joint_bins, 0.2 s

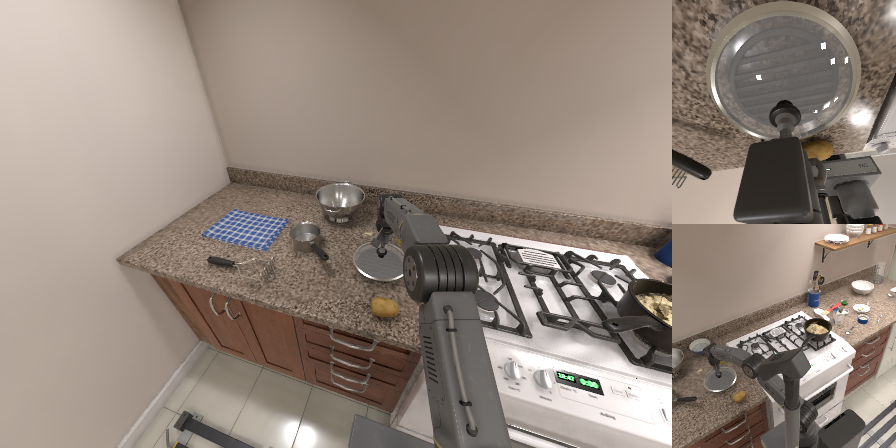R joints -18 51 0 57 0 72 18, 652 196 75, 0 0 -100, 1 -100 0, 0. Torso joints 495. Base. Camera 24 178 650, 76 24 -60, 30 -95 0

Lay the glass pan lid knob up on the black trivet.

128 130 128 129 128 125 128 0 128 128 128 128
